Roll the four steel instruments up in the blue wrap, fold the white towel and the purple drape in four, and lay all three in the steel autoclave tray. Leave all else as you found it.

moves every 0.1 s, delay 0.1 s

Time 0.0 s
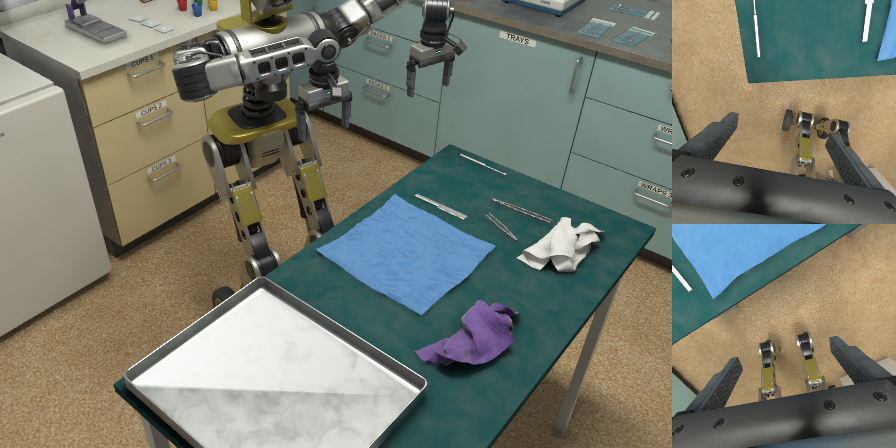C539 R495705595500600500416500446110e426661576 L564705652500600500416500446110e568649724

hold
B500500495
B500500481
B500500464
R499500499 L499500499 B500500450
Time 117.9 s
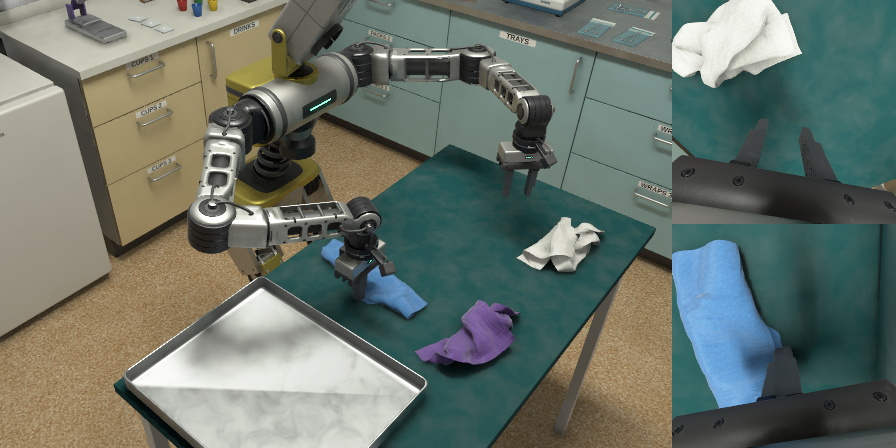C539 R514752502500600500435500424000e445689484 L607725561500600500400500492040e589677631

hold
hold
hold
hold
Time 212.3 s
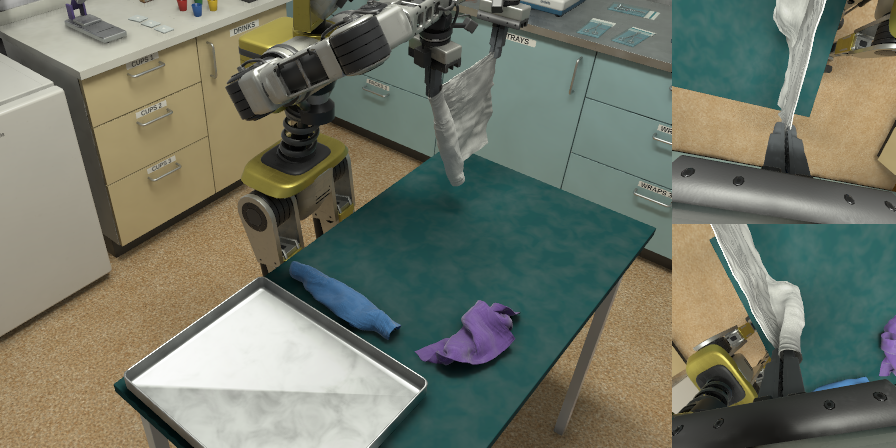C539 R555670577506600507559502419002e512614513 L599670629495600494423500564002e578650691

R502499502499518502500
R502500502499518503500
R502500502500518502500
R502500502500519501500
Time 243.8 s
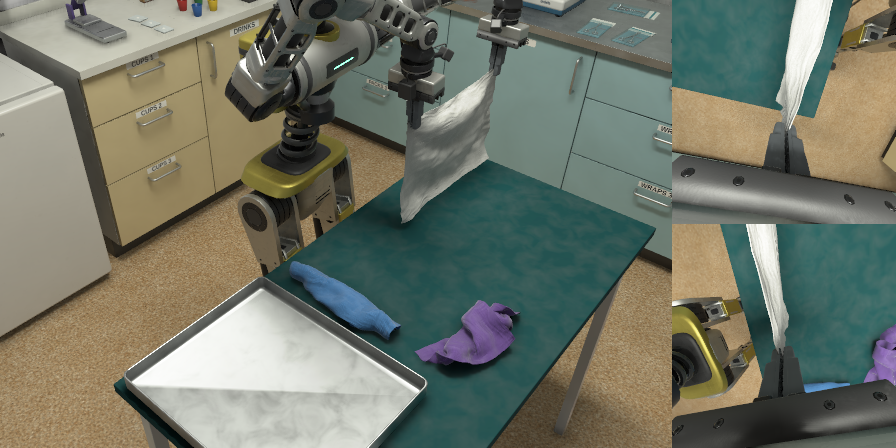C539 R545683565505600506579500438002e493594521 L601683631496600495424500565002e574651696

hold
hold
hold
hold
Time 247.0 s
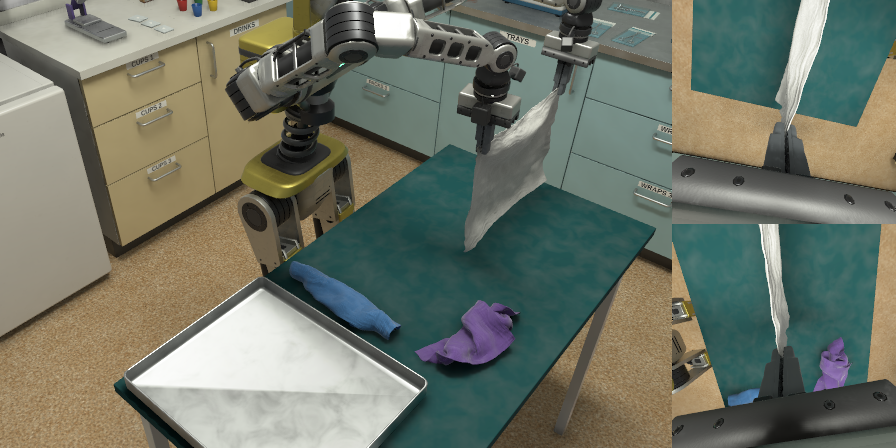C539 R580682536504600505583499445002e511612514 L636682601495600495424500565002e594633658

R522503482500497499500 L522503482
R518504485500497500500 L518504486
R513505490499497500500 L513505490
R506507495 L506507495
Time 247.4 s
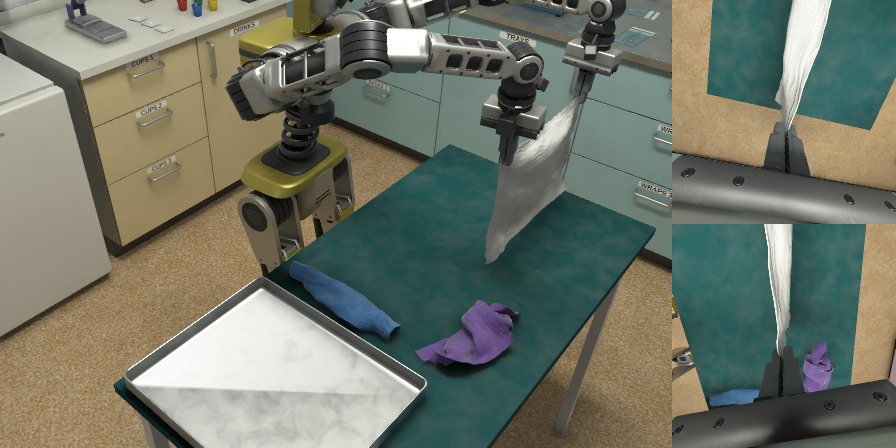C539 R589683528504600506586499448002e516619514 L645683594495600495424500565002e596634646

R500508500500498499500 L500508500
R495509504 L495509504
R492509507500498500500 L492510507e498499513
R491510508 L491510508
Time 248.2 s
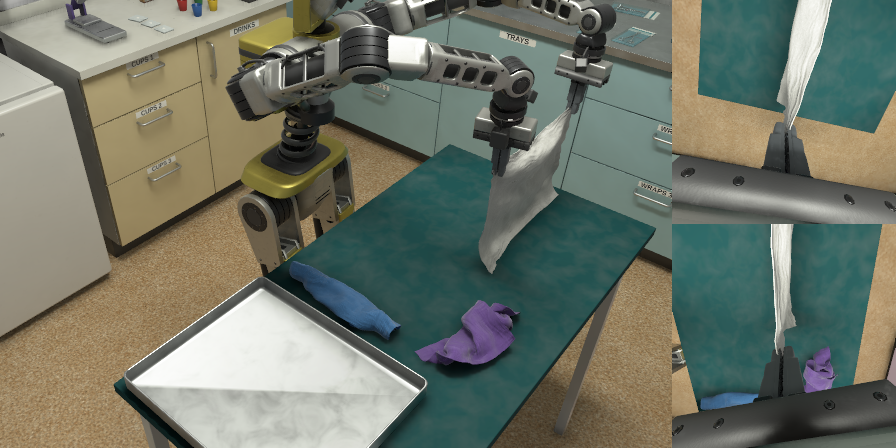C539 R584692532505600505589498454002e514618512 L640692598496600495424500565002e595636657

R487510511500497500500 L487510511
R487511510500497500500 L487511511
R487512511500496500500 L487513511
R486514511500496500500 L486515511
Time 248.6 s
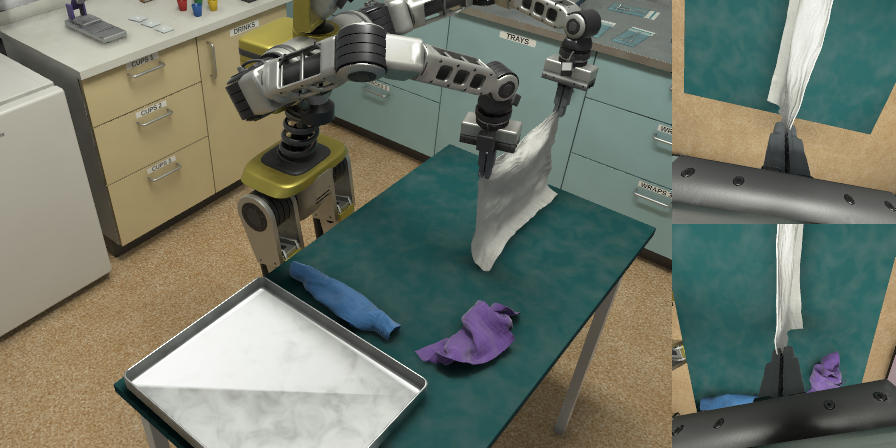C539 R578697537505600505591498459002e512617511 L634697603496600495424500565002e593639665

R486517511500497500500 L486516511
R486518512500497500500 L486518512
R486519513500497500500 L486519512e494505515
R486520512500497500500 L486520512
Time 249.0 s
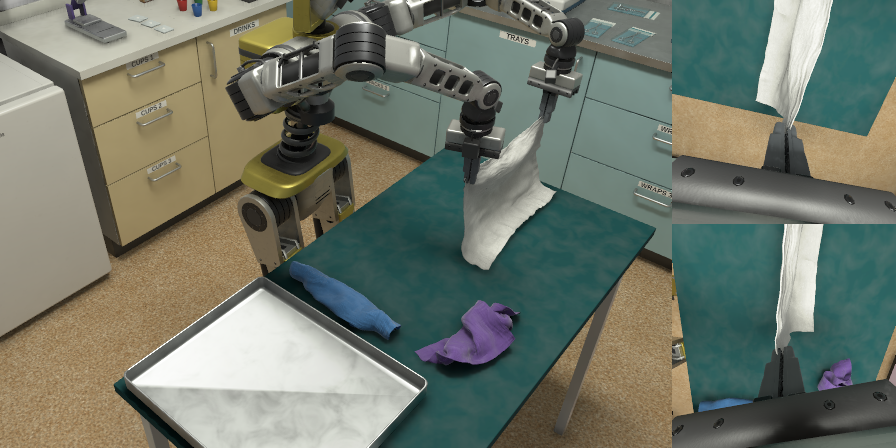C539 R572704542504600506593498464002e512617511 L628704608496600495424500565002e591642672

R485521512500497500500 L485520512
R484522513500497500500 L484523513
R484523514500497499500 L484524514
R483525514500497499500 L483525514
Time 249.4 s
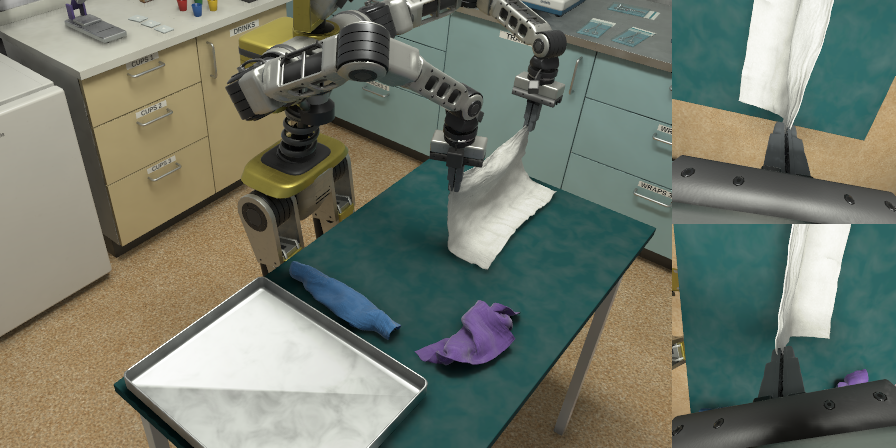C539 R565714548504600506595498468002e514617513 L621714614496600495424500565002e588646679

R483526514500497500500 L482526514
R483525514500497500500 L483525514
R483524515500498500500 L483524515
R483523514 L483523515
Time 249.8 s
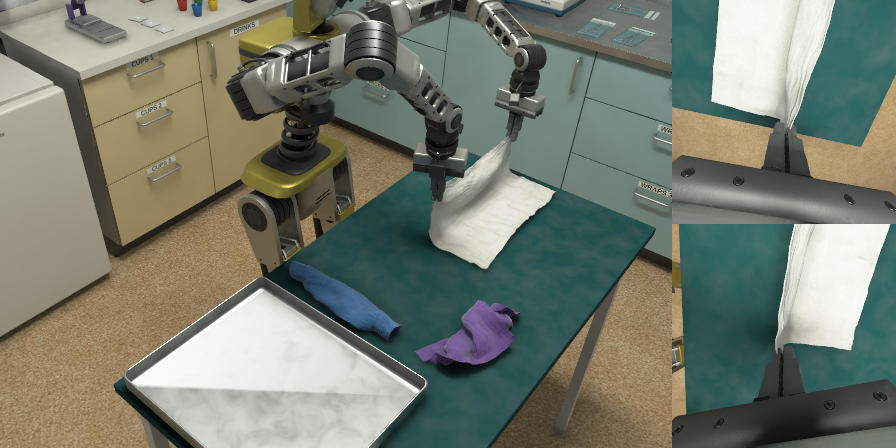C539 R559724554505600506596497472002e517619517 L615724619496600495424500565002e585650684

R483521514500499500500 L483521514
R483520514 L483520514
R484518513 L484518513
R490511508 L490511508
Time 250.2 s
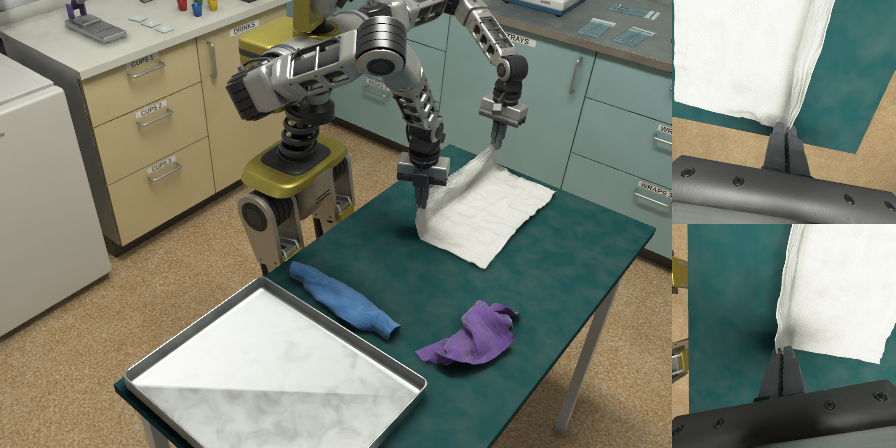C539 R550735561505600506596497473002e523620528 L606735627496600495424500565002e579655691

R497503502
hold
L500500500
hold
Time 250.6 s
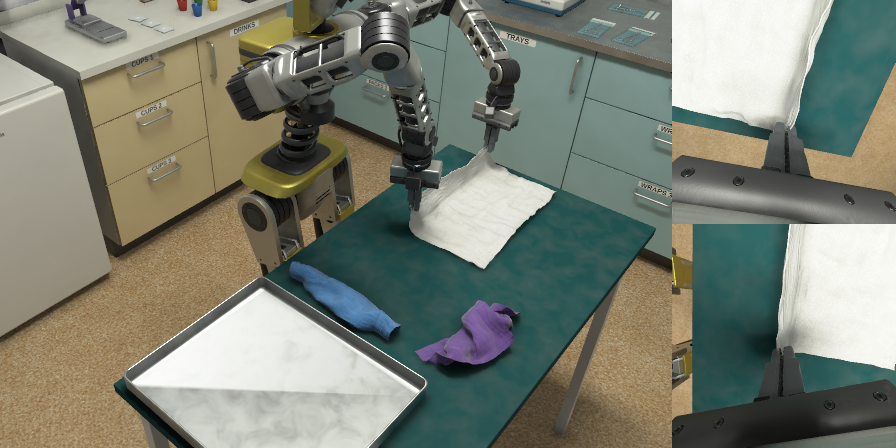C539 R549736562505600506596497473002e523620529 L605736628496600495424500565002e578655692

hold
hold
hold
hold
hold
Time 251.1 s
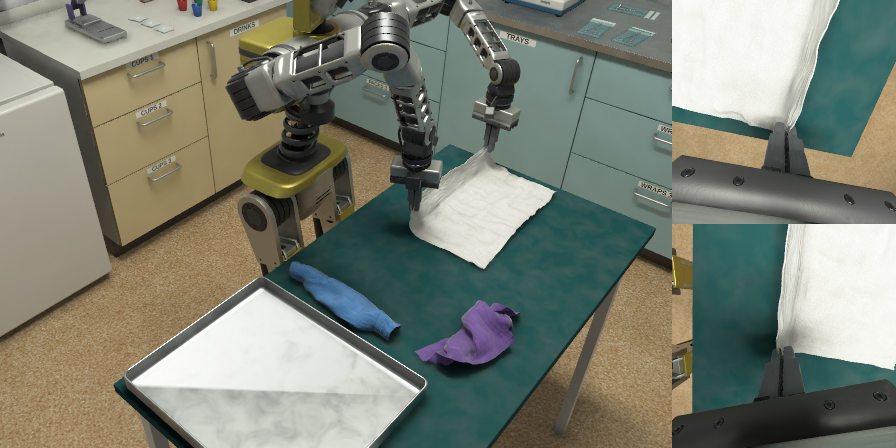C539 R549736562505600506596497473002e523620529 L605737628496600495424500565002e578655692

R501499500 L501498499
R505491497499501500500 L505491497
R509483493499503500500 L510483494
R512481491500503501500 L514481491
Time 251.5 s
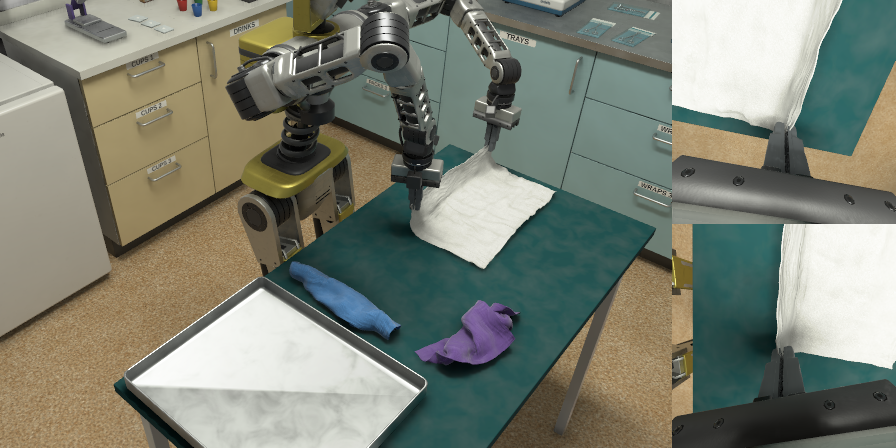C539 R550734561505600505596497472002e522619527 L606734627496600495424500565002e579654691

R515483489501503501500 L516483490
R518487487501505502500 L518487488501500502500e514497485
R520491486502507503500 L520491485502501503500
R522496484503508504500 L522496484503501503500
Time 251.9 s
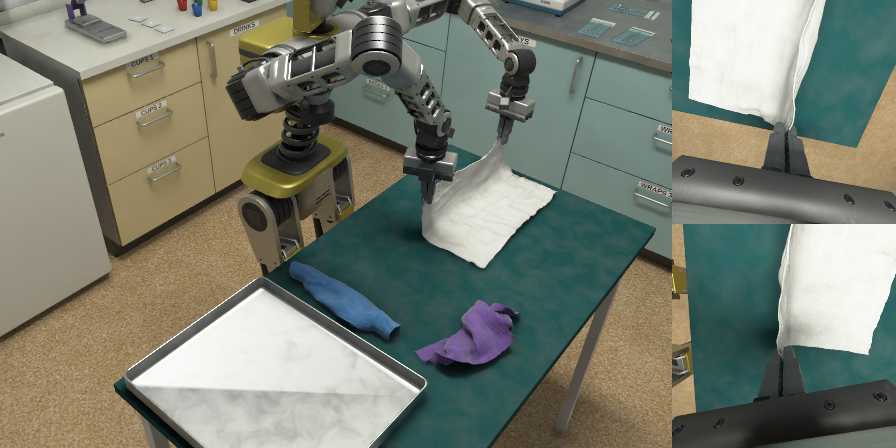C539 R557727556503600506594500465002e519621518 L613727622494600496424498565002e585652684

R523499483503507504500 L524499484503500503500
R522503484503507504500 L522503485504500504500
R521507485503507505500 L521506486504500504500
R519509486503506505500 L520509486504500504500
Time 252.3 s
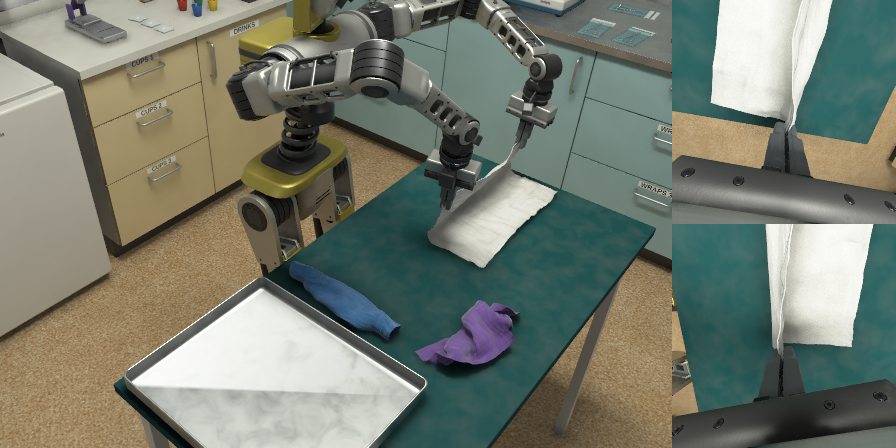C539 R567727549497599511589508455002e521630513 L623727615488599501425490565002e593651670

R518510487503506505500 L519511487504501504500
R518512488503506505500 L517512488503501504500
R517513489503506505500 L516512489503500504500
R514513491503506505500e508530501 L515513490504500504500
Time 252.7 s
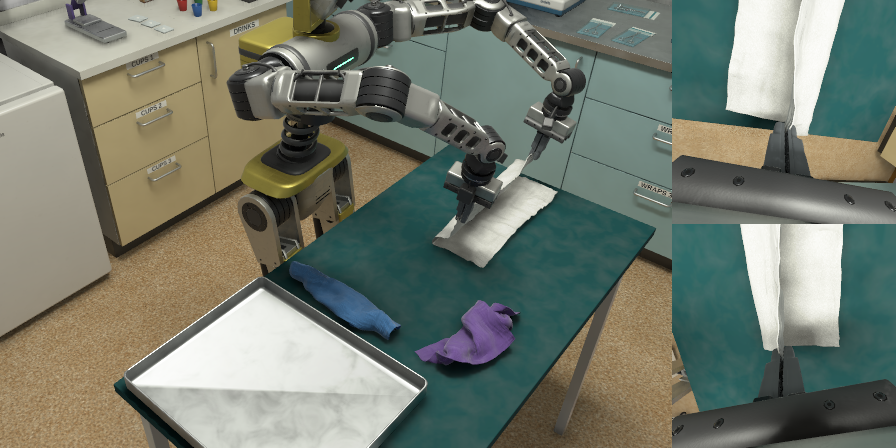C539 R575732543490598517583518448002e524641512 L631732609481598507426481565002e598655655

R512514492503505506500e505533501 L513514491504501504500
R511515492503504506500 L512515492504501504500
R510515493503504505500 L511516494504500504500
R509515494503504505500 L510515494504500504500
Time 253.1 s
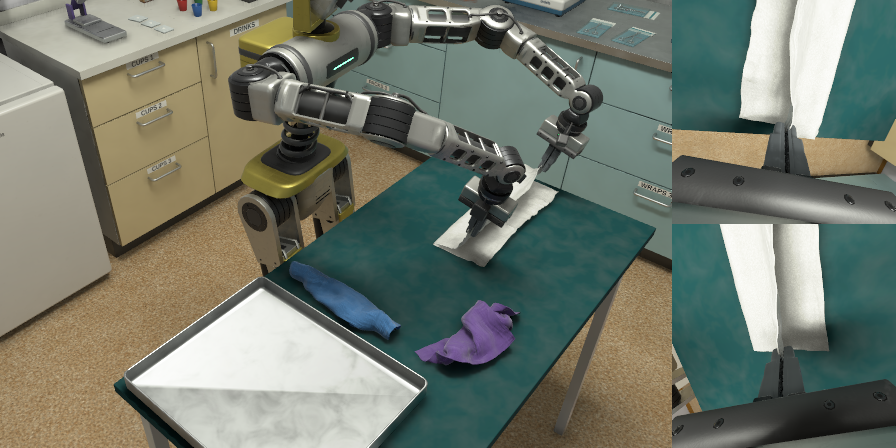C539 R580738539483596523577528443002e527655514 L637738605474596513428472564002e600662640

R508515494503503505500e505534515 L509514494504500504500
R506514495502502504500e503531515 L508513495503500503500
R505513495501501502500e503525516 L506512496502500502500
R506511496501500501500 L504507498
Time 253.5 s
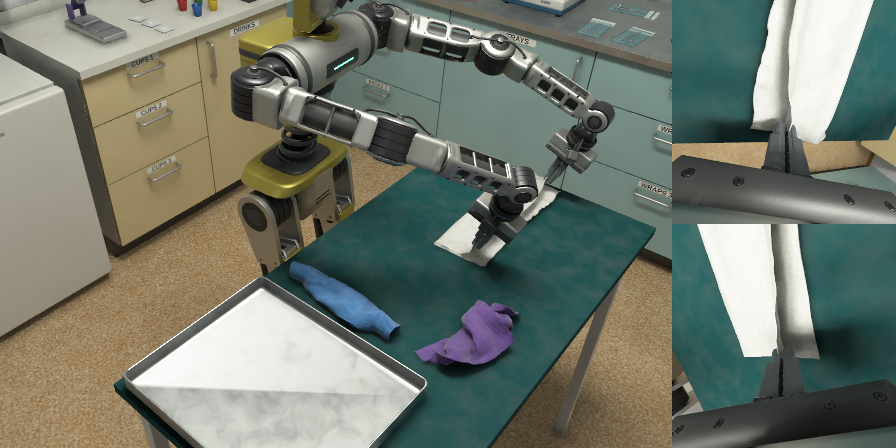C539 R583744537477593527573535441002e529666520 L640744603469593517430465563002e597669626

R504511497501500501500 L502503499e490513476
R502506499500500501500 Le494508486
R500502499
hold
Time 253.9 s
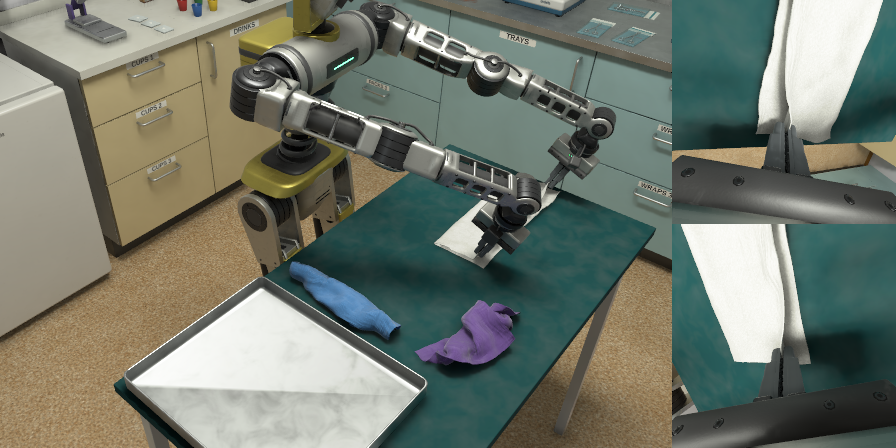C539 R585748536476593529572537442002e530675529 L641746602468593518430464562002e593676615

hold
hold
R501499500500500500510 L500499501500500500510e505493510
R500498500500500500517 L500498500500500500517e508488518
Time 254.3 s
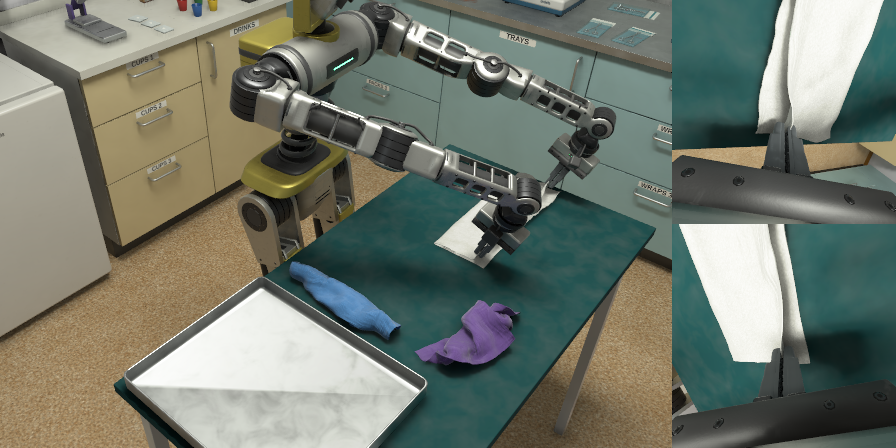C539 R585748536476593528572537442004e530675530 L641746602468593518430464562002e594675617

R499497501 L500498500499500499500e508489517
R500497499500500499509 L499498500499500499509e506492514
R500496500 L500497500e502493511
R500494500500500499503 L500496500e503493508
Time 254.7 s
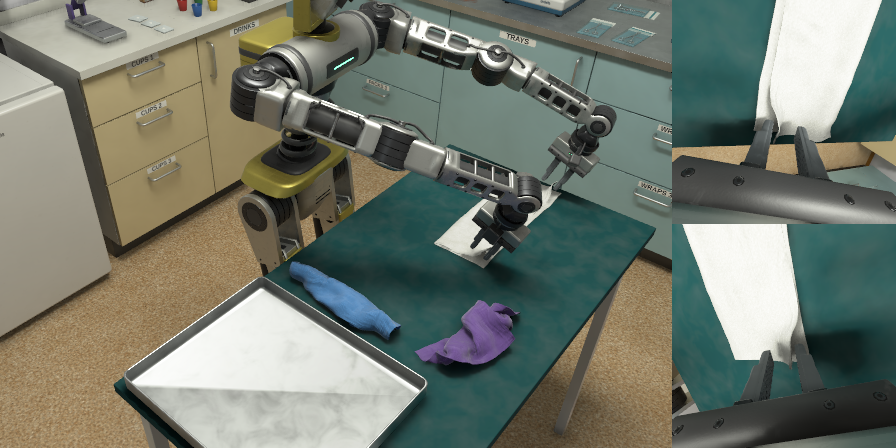C539 R585747536476593528573536442028e530672526 L641745602470594518430466563028e596671623

R501491499500495497500 L500492499498503499500e505487515
R500488498499490494500 L499489499496506498504
R499485498499488493500 L498487499495507497500
R499483498499487493505 L498487498496507497500
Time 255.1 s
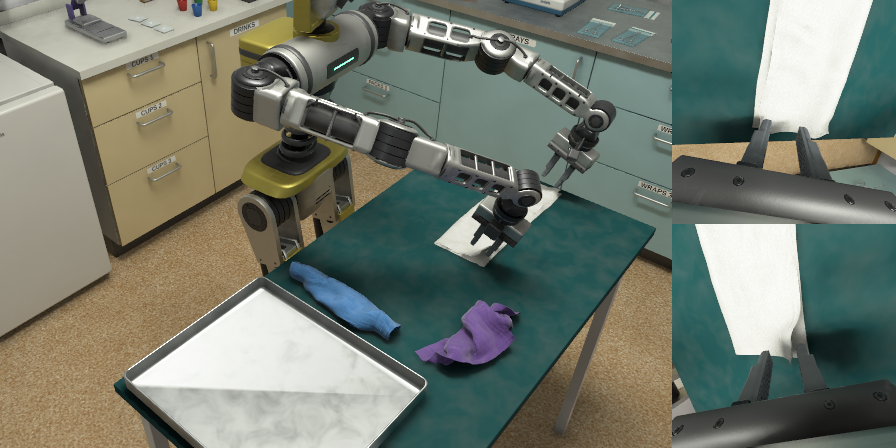C539 R585742535480595525580531449031e528664518 L641741602473595516433470568032e599664632

R500483497499487493500 L499485498496507497500
R499484497499489494500 L499486499496506497500
R499490499499493497500 L500492500
L500498500499501500503
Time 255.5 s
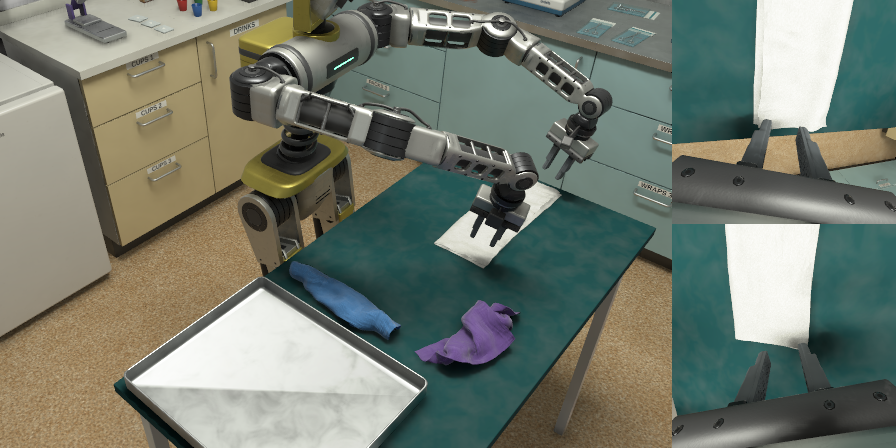C539 R584735534485597520591522464036e526656513 L640735601479597512439477576032e600659639

hold
hold
hold
hold
R497498494501492498500 L495499495499503500500
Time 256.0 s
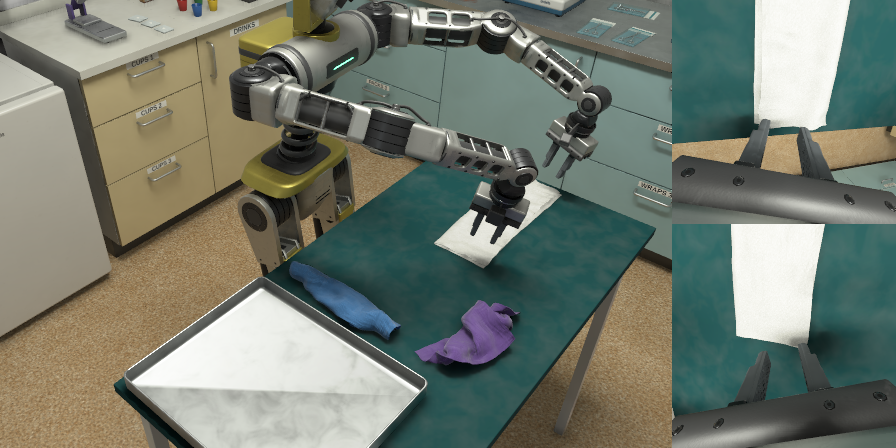C539 R584735534485597520591522465036e526657513 L640735601478597512439477576035e600659639

R494495488501484497500 L490497490499507499500
R492493485500482497500 L489496488498508499500
R492494486501482497500 L489497488498508499500
R492494486501481497500 L489497489498508499500
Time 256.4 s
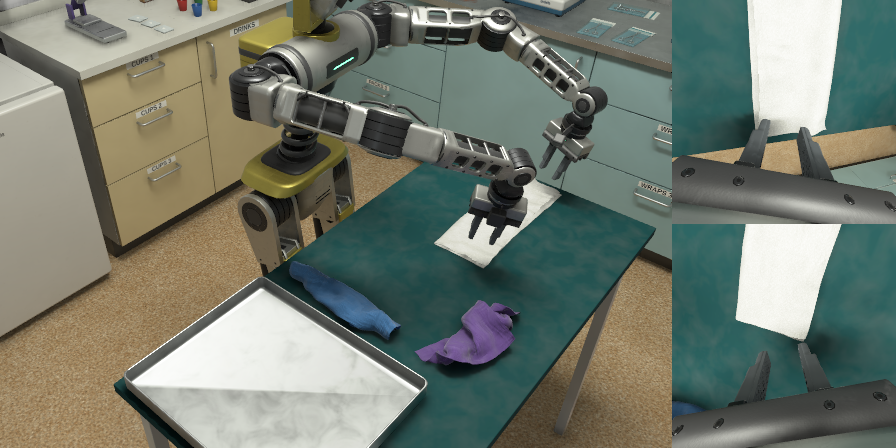C539 R581733529484597517597518486036e523654508 L636734597481597512447480582035e600657640

R492494486500481497500 L489497488498508499500
R492494486500482496500 L489497489498508499500e501494500
R492494486501482497500 L489497489498508499500e500494499
R492494485501482497500 L489497488498508499500e500495499
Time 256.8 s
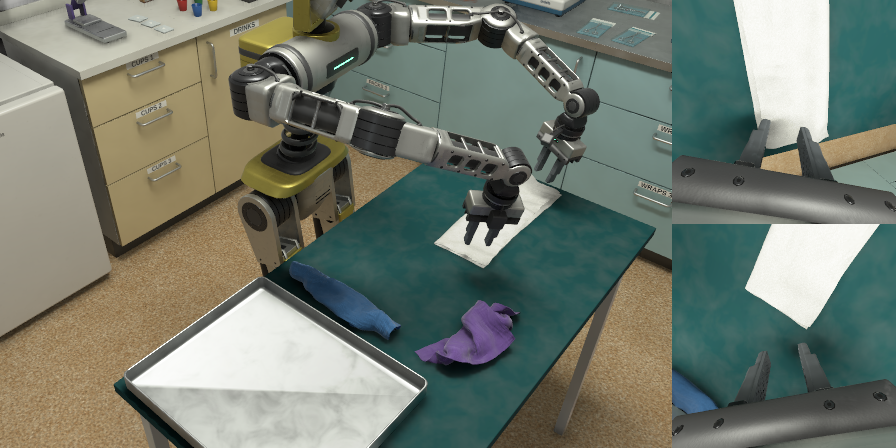C539 R578731524485598514598513511036e520651504 L632733593483598511456482588035e600655641

R492494486501482497503 L489497489498508499503
R492494486500481497500 L489496489498508499500
R492494486500481497500 L489497489498508499500
R492494486501482497500 L489497488498508499500
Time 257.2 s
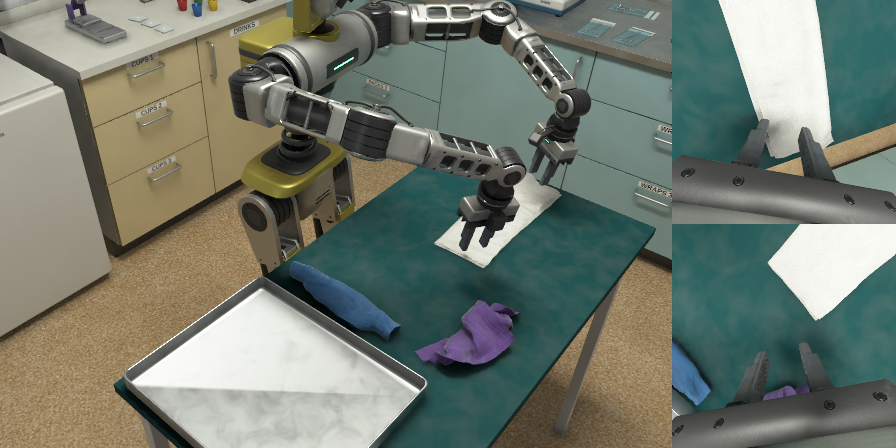C539 R574728517487599510590508543039e514648498 L626731587487599510469486594038e600653641

R492494486501482497500 L489497488498508499500
R492494486500482497500 L489497488498508499500
R492494486500482497500 L489497489498508499500
R492495486501482497500 L489497489498508499500
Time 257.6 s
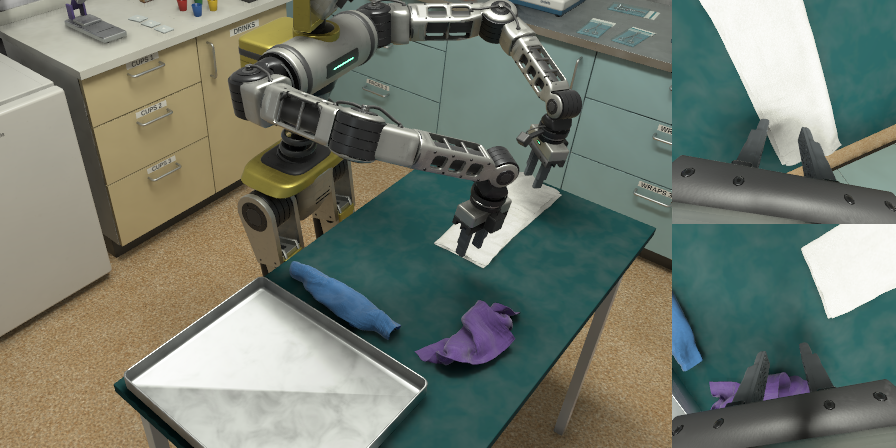C539 R571725511489599507575503566039e509646493 L621730582490599509480490597038e600652640

R492495486501481497500 L489497488499508499500
R492494486501481496500 L489497488499508499500e500496493
R492494486501482496500 L489497489498507500503e500495494
R492495486500482497500 L488498489498507500500
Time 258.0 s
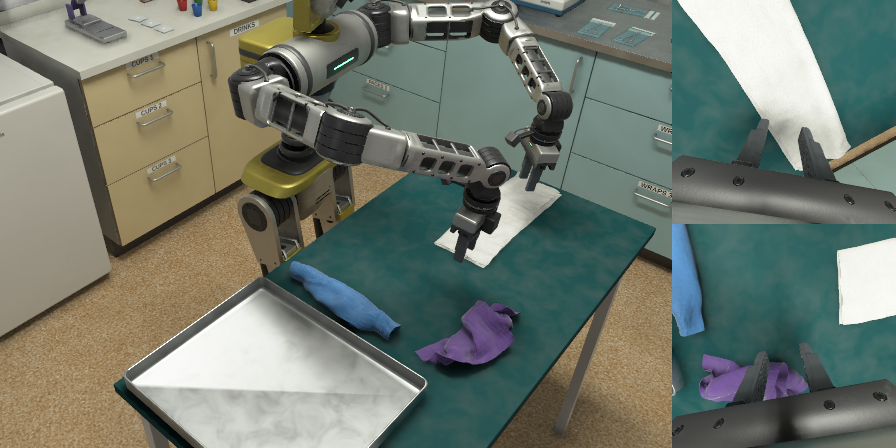C539 R567722504493600506553499585039e503645488 L616729577492599507492492599038e600651638

R492496486500482497500 L488499488498508499500
R492498486501482498500 L488500488498508499500
R492500486500481499500 L488502487499508500503
R492501486500481499500 L488504487499508500500
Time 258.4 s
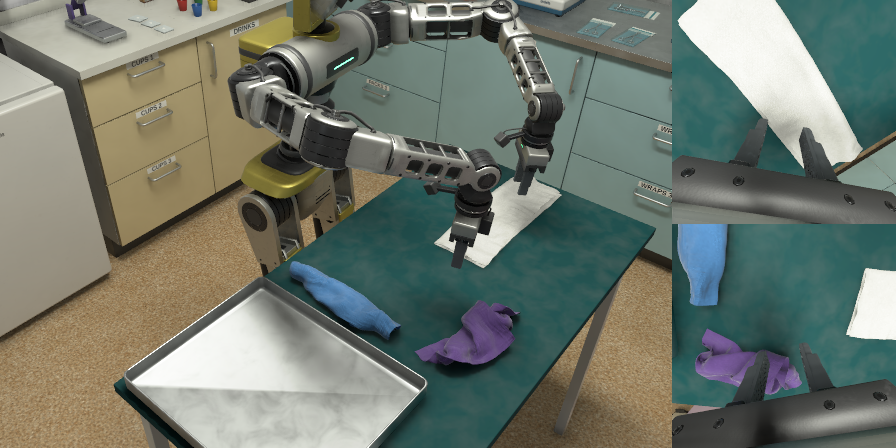C539 R563721498495600505527497596039e497645485 L611728572494600505504495600041e600651635

R492502486500481499500 L487504487499508499500
R492502486500481499500 L487504486499508499500
R492502486500481499500 L487504485499508500500
R492502486500481499500 L487504486499508500500
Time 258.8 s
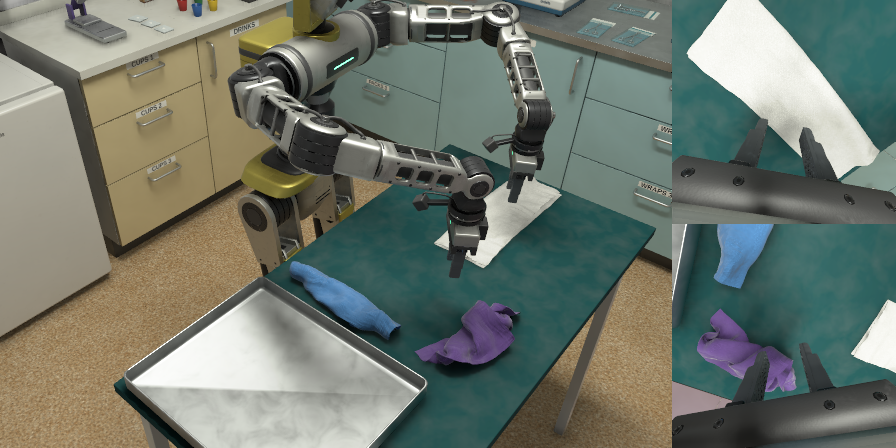C539 R560722492496600503501497600039e494646483 L605730566495600505515496599041e599652631

R492502486500481500500 L487504487499508499500e498498486
R492502486500481500500e492498497 L487504487499508499500
R492502486500481499500 L488503486499508499500
R492502486500481498500 L487504486499508500500
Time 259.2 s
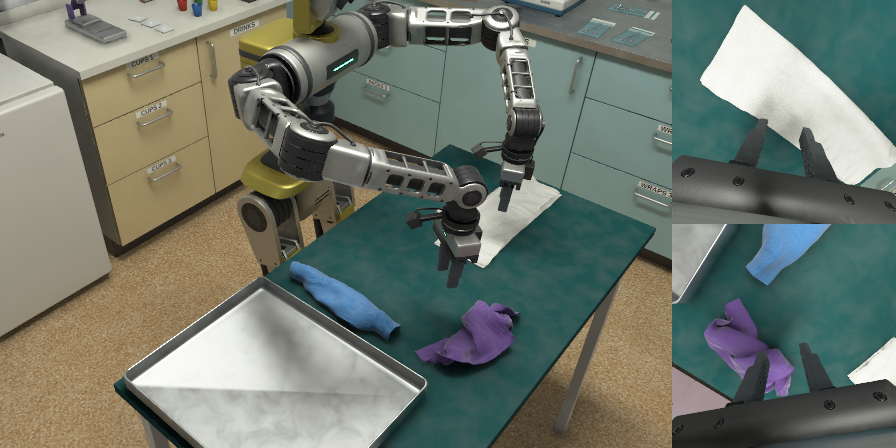C539 R556723485496600502468497595039e489646480 L599732559497600504529497596041e598651624

R491503486500481499500 L487505486499508500500
R492502486500481499500 L487504486499508500500
R492502486500481499500 L487504486499508499500
R492502486500482499500 L487504486499508499500
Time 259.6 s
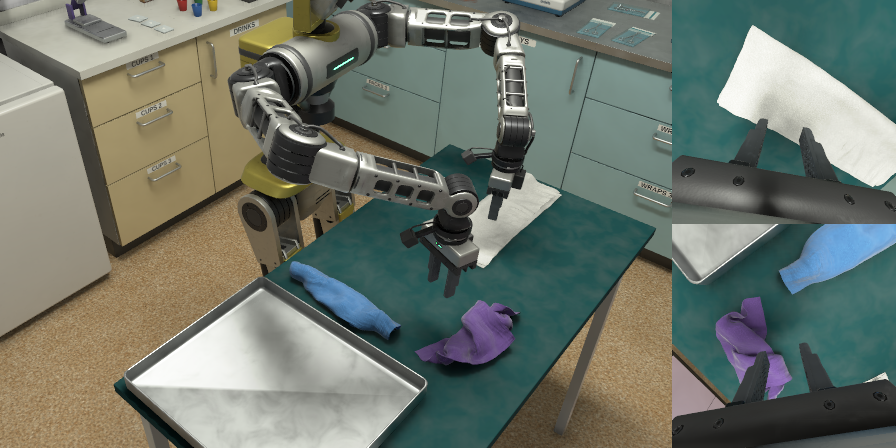C539 R552724479498600501442498581039e484648478 L593734553498600503541498591041e597653618

R492502486500482499500 L487504486499509500500
R492502486500481499500 L487504486499509500500
R492502486500481499500 L487504487499508499500
R492502486500481499500 L487504487499508499500
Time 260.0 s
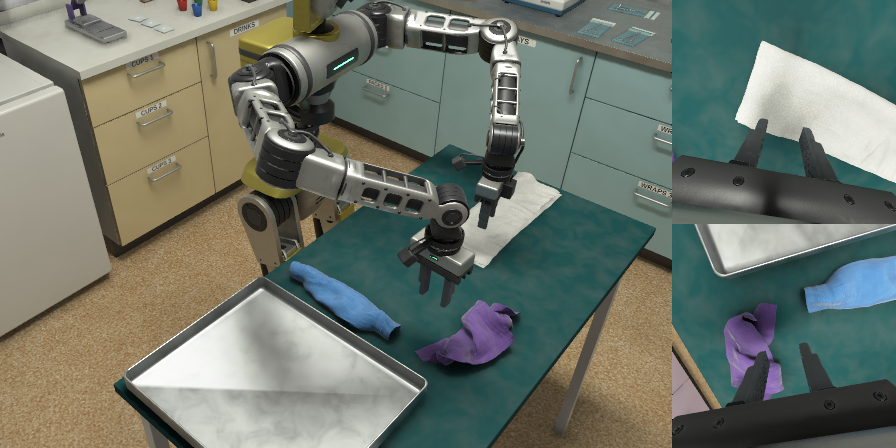C539 R548725473499600501421499561039e479649477 L587736547499600502553499585041e595655612

R492502486500481499500 L487504486499508500500
R492502486500481500500 L488504486499508500500
R493503487500482500500 L488504487499507499500
R496502492500489499500 L492502493499504500500
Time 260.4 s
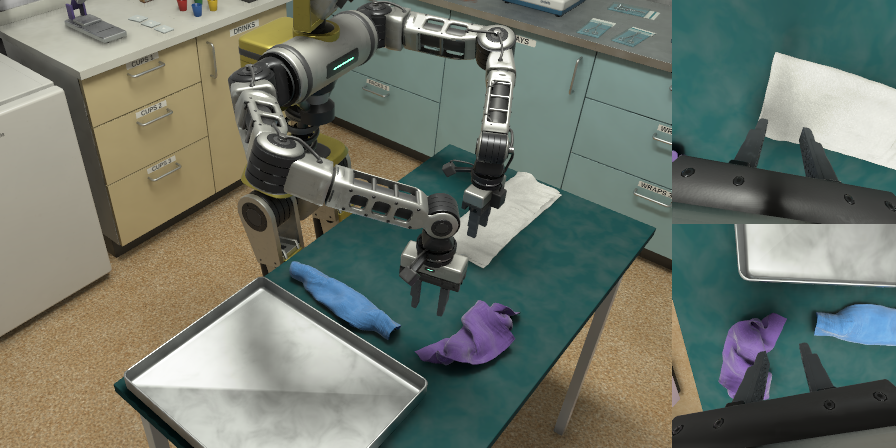C539 R545725467500600501407500536039e476651476 L581738541500600501563500578041e592657607

L498501498
R500499501 L501500500500500500500
hold
L500501500
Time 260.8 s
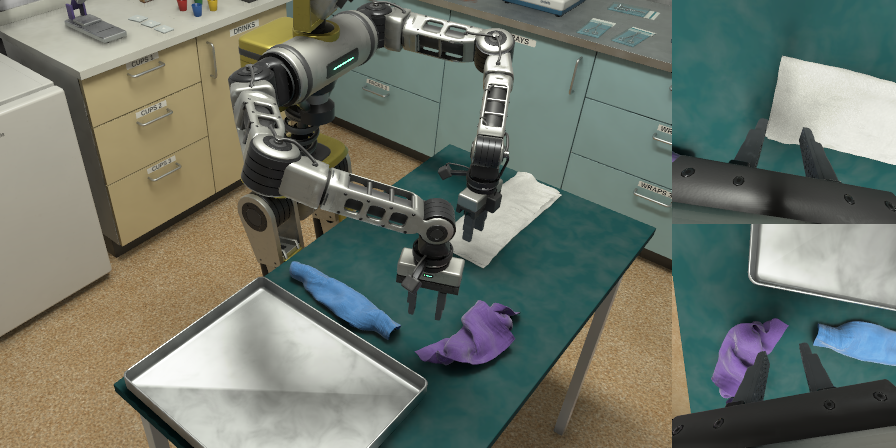C539 R544726466501600501405500530039e475651476 L580738540500600500565500576041e592658606

L498506501501500498500
L497512501503500497500e495502490
L497514501504501497500e494503489
L497515501503501497503e494504489
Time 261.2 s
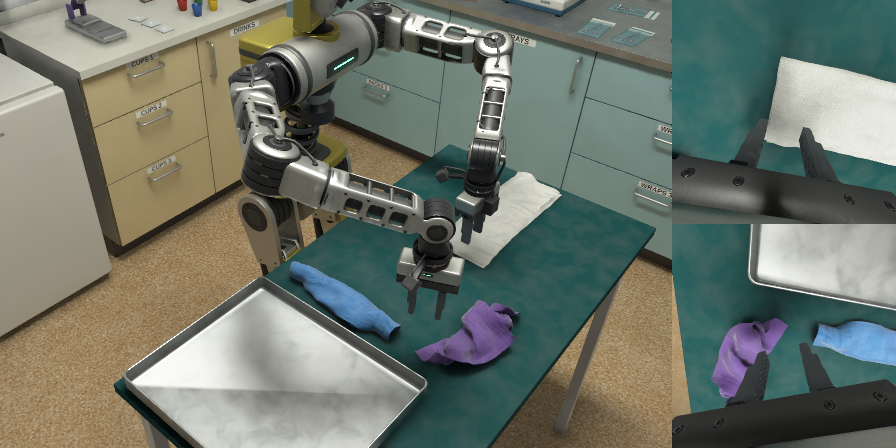C539 R544726466501600500405500530039e475651476 L579741540502600502565497576041e591658604

L497515502503500497500e495507492
L497514501503500497500e494509490
L499512501503500498500e495506493
L500508500
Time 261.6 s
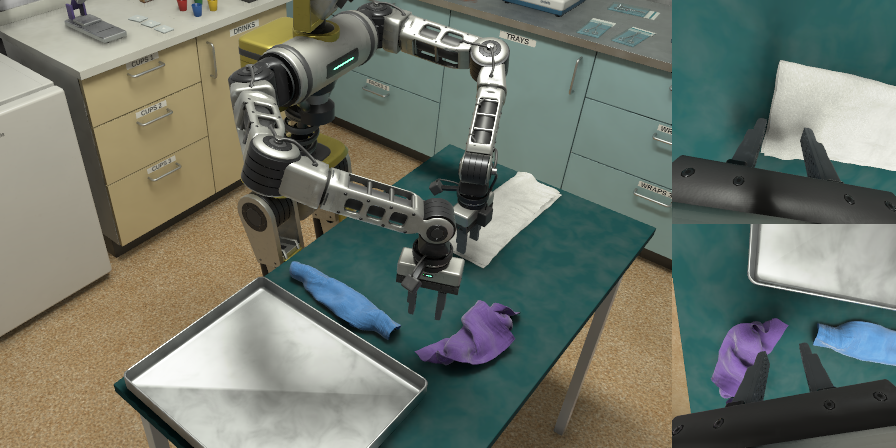C539 R544726466501600501405500530039e475651476 L578748541507599508565489575044e588662599

L500507500
L500507500501500499500
L500504500
hold
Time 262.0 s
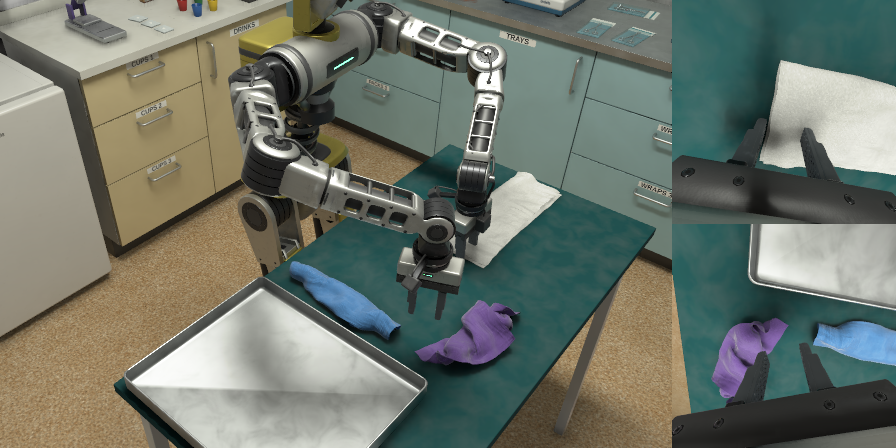C539 R544726466501600500405500530039e475651476 L578751541508599509564488575044e587663598

R500500500 L500500500
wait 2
L500502500
L500503500
L500504501
